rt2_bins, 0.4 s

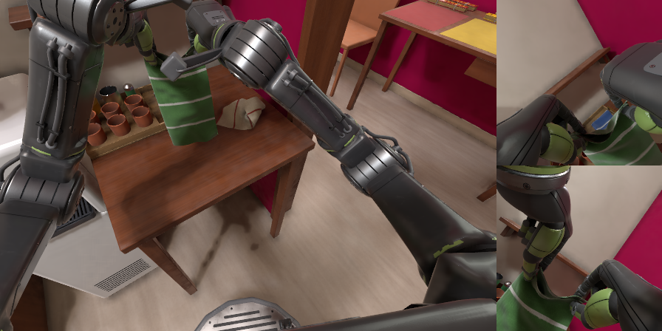R 575 27 314, 63 25 -73, 70 23 68, 0, tips 15 40 123, 17 54 124, 7 45 63, -10 43 56, -22 42 51. L 557 111 313, 37 -4 -93, -92 -13 -36, 0, tips 13 -39 123, 17 -52 124, 7 -45 63, -10 -43 56, -22 -42 51. Base. Head -8 52. Camera 92 -9 536, 61 -9 -79, -14 -99 0

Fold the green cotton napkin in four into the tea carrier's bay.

0 131 127 127 128 128 128 255 128 128 128 128 128 128 128 128 128 128 128 128 128 128 128 131 127 127 128 128 128 255 128 128 128 128 128 128 128 128 128 128 128 128 128 128 128 201 101 158 128 128
